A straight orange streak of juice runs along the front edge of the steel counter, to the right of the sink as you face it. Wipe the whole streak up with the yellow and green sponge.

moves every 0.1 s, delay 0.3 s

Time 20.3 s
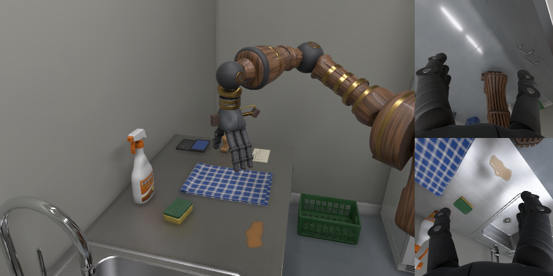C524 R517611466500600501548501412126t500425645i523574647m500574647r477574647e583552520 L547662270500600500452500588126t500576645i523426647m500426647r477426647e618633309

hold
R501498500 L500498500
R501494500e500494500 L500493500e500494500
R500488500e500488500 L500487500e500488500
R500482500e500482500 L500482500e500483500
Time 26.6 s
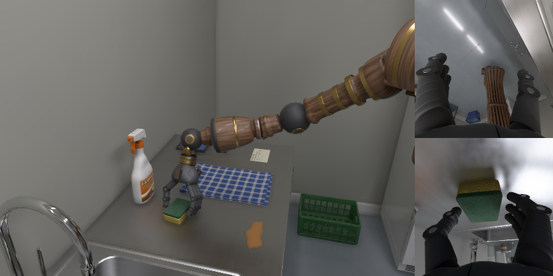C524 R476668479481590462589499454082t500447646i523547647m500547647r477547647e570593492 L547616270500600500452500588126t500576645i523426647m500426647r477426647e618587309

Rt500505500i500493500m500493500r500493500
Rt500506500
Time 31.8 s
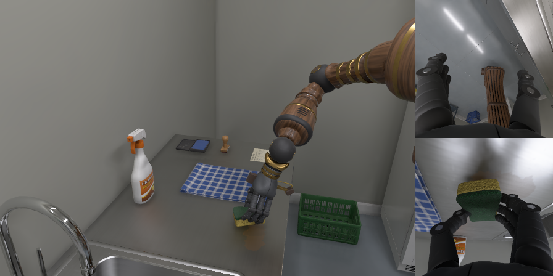C524 R529661464462592495511500401046t500467645i523531647m500530647r477530646e600573528 L547616270500600500452500588126t500576645i523426647m500426647r477426647e618587309

R468498502500487501500
R487499500
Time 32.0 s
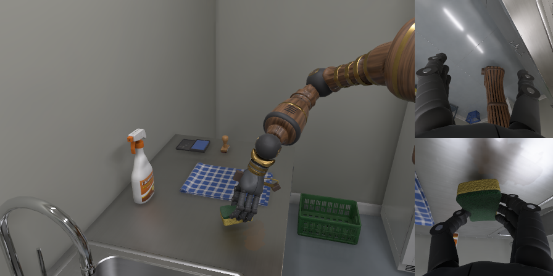C524 R519659463463592491522500402046t500467645i523531647m500530647r477530646e598577525 L547616270500600500452500588126t500576645i523426647m500426647r477426647e618587309

hold
R501499500500500501500
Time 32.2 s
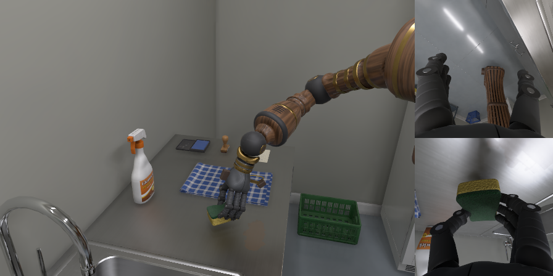C524 R511659464464592487532499405046t500467645i523531647m500530647r477530646e597582522 L547616270500600500452500588126t500576645i523426647m500426647r477426647e618587309

hold
hold
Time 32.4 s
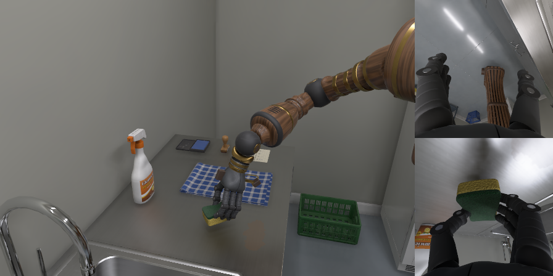C524 R510659464464592487533500406046t500467645i523531647m500530647r477530646e597582522 L547616270500600500452500588126t500576645i523426647m500426647r477426647e618587309

R488500505500493500500
R471500510500484501500
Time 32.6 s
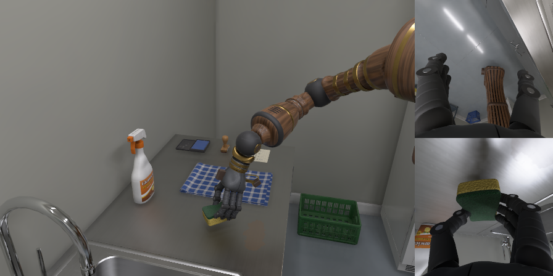C524 R510659464463592487533500406046t500467645i523531647m500530647r477530646e597582522 L547616270500600500452500588126t500576645i523426647m500426647r477426647e618587309

R463500514500479501500
R465500518499477501500
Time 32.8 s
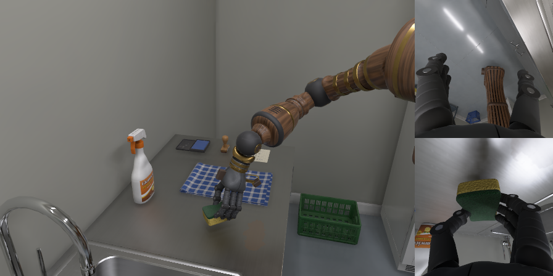C524 R508659465464592485537500407046t500467645i523531647m500530647r477530646e596582522 L547616270500600500452500588126t500576645i523426647m500426647r477426647e618587309

R467500520499477501500
R469500520500477502500
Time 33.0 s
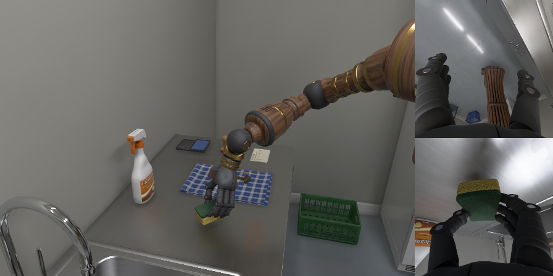C524 R500659467466592480551500414046t500467645i523531647m500530647r477530646e593585518 L547616270500600500452500588126t500576645i523426647m500426647r477426647e618587309

R470501519500477502500
R473506515500481502500
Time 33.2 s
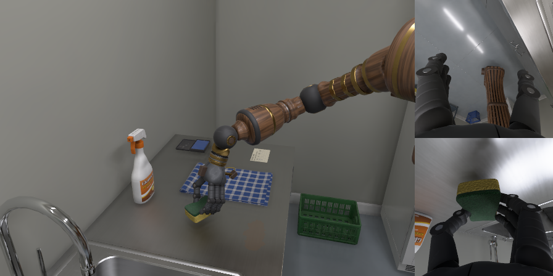C524 R493659472470591473565499424046t500467645i523531647m500530647r477530646e590587515 L547616270500600500452500588126t500576645i523426647m500426647r477426647e618587309

R475510510500485501500
R477512508500486501500
